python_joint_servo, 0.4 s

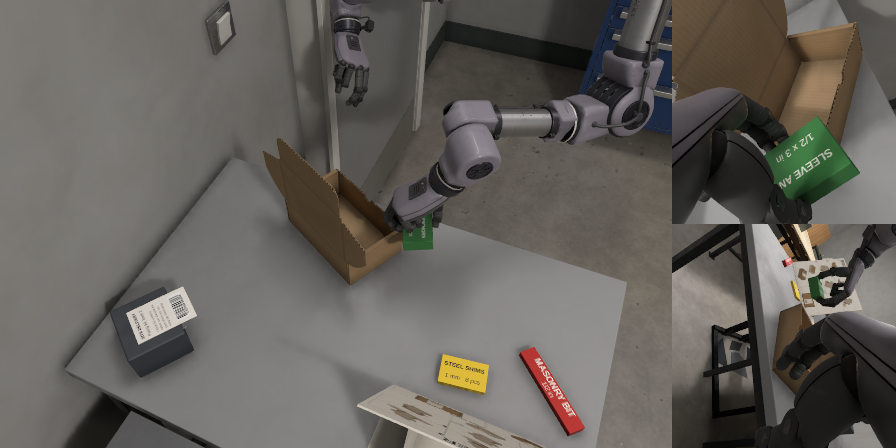R joints 7 -2 94 49 -83 -106, 481 -106 117, 44 23 -87, -18 97 17, 58, tips 15 11 124, 24 83 125, 5 83 125, -11 40 66, -27 38 60. L joints 5 17 100 28 -76 -20, 476 331 136, -13 3 -99, -91 39 13, 50, tips 15 -13 124, 23 -79 125, 5 -78 125, -12 -43 56, -28 -40 51. Torso joints 690. Base. Camera 785 963 1012, -14 -61 -78, -96 29 -5
right.servo_j([0.115, -0.035, 1.647, 0.847, -1.447, -1.850])
right.gripper.move(0.058)
right.move_thumb(0.015, 0.011, 0.124)
right.move_index(0.024, 0.083, 0.125)
right.move_middle(0.005, 0.083, 0.125)
right.move_ring(-0.011, 0.040, 0.066)
right.move_little(-0.027, 0.038, 0.060)
left.servo_j([0.086, 0.298, 1.737, 0.496, -1.334, -0.342])
left.gripper.move(0.050)
left.move_thumb(0.015, -0.013, 0.124)
left.move_index(0.023, -0.079, 0.125)
left.move_middle(0.005, -0.078, 0.125)
left.move_ring(-0.012, -0.043, 0.056)
left.move_little(-0.028, -0.040, 0.051)
torso.move(0.690)
base.move(0.000, 0.000, 0.000)

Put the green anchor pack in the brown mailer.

right.servo_j([0.116, -0.035, 1.645, 0.849, -1.447, -1.850])
right.move_thumb(0.015, 0.010, 0.124)
left.servo_j([0.291, 0.147, 1.517, 0.550, -1.360, -0.701])
left.gripper.move(0.036)
left.move_thumb(0.017, -0.036, 0.120)
left.move_index(0.022, -0.068, 0.124)
left.move_middle(0.005, -0.065, 0.122)
left.move_ring(-0.012, -0.043, 0.055)
left.move_little(-0.028, -0.041, 0.051)
